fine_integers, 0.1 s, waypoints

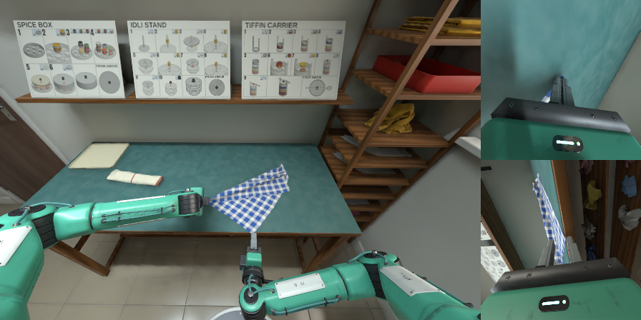R 420 -50 799, 96 -8 -28, -28 1 -96, 26. L 595 176 809, 62 0 -79, 79 0 62, 2. Base. Head 0 42. Camera 139 1 1469, 74 0 -67, 0 -100 0
42029,-5042,79892,-13742,14753,-11198,2561,59485,17588,80912,18321,18385,6323,173,0,0,0,5,7326

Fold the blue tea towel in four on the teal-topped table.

41567,-4564,78896,-13485,14526,-11469,2561,59495,17561,80981,18350,18412,6298,10,26,-19,1,-87,7317
